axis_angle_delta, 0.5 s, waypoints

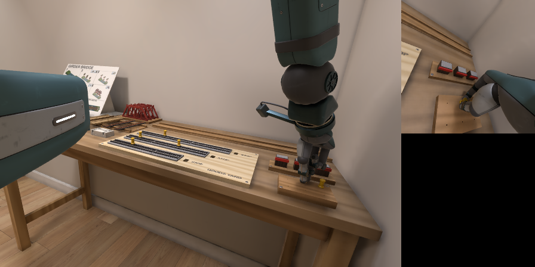R 558 290 34, 0 0 -100, 88 48 0, 0, tips 15 37 124, 16 55 126, 7 44 67. Base. Camera 280 -81 226, 6 96 -27, 100 -4 8

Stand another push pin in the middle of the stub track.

position: -2.0 1.1 4.0; gripper: 0.0; thumb: 0.1 1.3 -0.5; index: 0.2 -1.4 -0.5; middle: 0.0 0.0 -0.3
base: 0.0 0.0 0.0
